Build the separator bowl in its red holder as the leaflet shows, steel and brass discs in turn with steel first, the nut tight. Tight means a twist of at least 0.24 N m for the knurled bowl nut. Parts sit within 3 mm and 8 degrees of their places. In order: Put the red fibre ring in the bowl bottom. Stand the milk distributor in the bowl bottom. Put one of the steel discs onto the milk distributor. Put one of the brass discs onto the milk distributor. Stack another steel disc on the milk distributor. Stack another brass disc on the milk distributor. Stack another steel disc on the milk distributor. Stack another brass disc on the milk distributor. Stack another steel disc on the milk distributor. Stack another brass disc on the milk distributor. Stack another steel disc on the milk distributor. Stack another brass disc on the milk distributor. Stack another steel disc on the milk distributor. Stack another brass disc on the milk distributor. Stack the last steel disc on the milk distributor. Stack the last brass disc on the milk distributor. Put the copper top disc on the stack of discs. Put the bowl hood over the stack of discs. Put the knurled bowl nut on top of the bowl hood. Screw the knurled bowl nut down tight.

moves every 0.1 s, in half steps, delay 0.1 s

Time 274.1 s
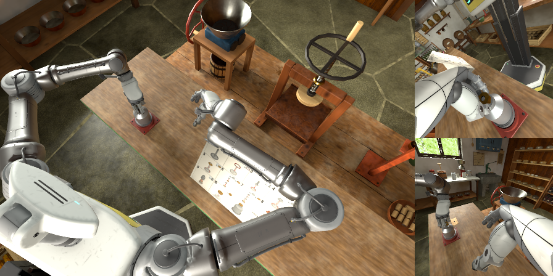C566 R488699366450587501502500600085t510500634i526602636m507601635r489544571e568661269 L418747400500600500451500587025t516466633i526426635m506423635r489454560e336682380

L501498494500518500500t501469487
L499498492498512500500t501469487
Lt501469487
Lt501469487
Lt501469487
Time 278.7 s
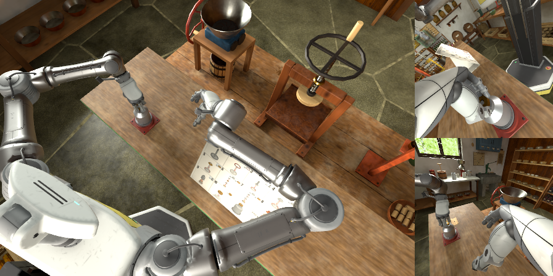C566 R488699366450587501502500600085t510500634i526602636m507601635r489544571e568661269 L418747399500600500437500578022t515472633i525438634m506428635r489457566e331682378

Lt503466487i498515495r500499497
L502498498500516500500t503466487i497514495r500499497
L502498498500538500500t503466487m499520492
L502498498502544500500t503465487r500499498
L502498498502536502500t503466487
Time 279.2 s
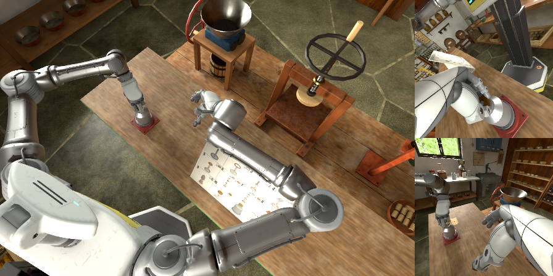C566 R488699366450587501502500600085t510500634i526602636m507601635r489544571e568661269 L418747399501600500448501585021t515471633i525440634m507429635r489456562e335683379

L502498496500524502500t502466487r500499499
Lt502466487r500498499
Lt502466487
Lt502466487
Lt502466487i498512495
L502498498500516500500t502466487
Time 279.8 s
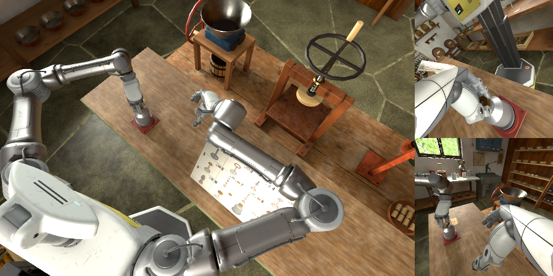C566 R488699366450587501502500600085t510500634i526602636m507601635r489544571e568661269 L418747399500600500464500593021t515471633i525440634m507429635r489453560e339683381

L502498498500538500500t502466487
L502498498500544500500t502466487m498520491
L502498498500538500500t502466487
L502500498500524500500t502466487
Lt501467487
